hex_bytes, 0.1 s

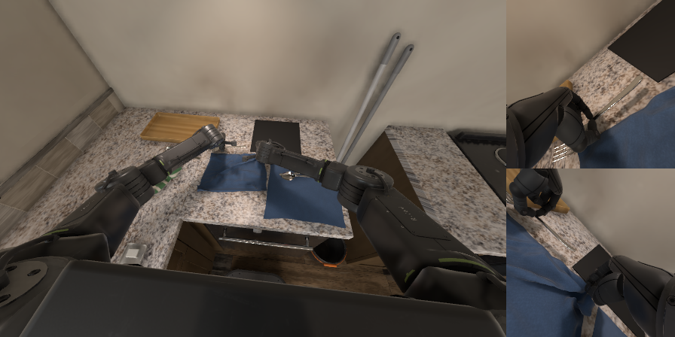R 30 596 498, -1 99 15, -5 -15 99, 0, tips 14 45 100, 17 50 106, 4 46 105, -10 41 103, -24 43 92. L -139 594 542, 0 100 4, 3 4 -100, 0, tips 15 -32 90, 15 -47 91, 5 -37 54, -8 -35 48, -18 -35 44. Base. Head 6 54. Camera 1542, 0 81 58, 100 0 0

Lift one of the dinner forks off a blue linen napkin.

800800800800800800FFF80080080080080080080080080080080080080080080084E7AC83D8088007BEFE4800800800800800800800800800800800800800800800800800800800800
